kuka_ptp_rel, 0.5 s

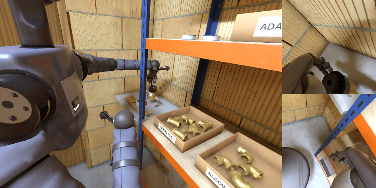R joints 37 23 -72 131 -138 97 -141, 259 1 901, -32 -21 -92, 55 75 -36, 96, tips 15 -12 123, 21 106 124, 4 106 125, -13 107 122, -28 104 102. L joints 60 69 -59 82 42 -94 92, 530 593 1002, 0 0 -100, -11 -99 0, 50, tips 16 -14 125, 24 -79 126, 7 -79 125, -10 -40 66, -21 -39 60. Torso joints 750. Base. Camera 271 -409 1374, 14 91 -40, 99 -14 3

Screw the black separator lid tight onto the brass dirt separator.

R: PTP_REL {A1 0.00, A2 0.06, A3 0.05, A4 -0.11, A5 0.07, A6 -0.12, A7 -0.11}
L: PTP_REL {A1 0.48, A2 -1.26, A3 0.02, A4 -1.32, A5 -0.54, A6 -2.22, A7 2.33}
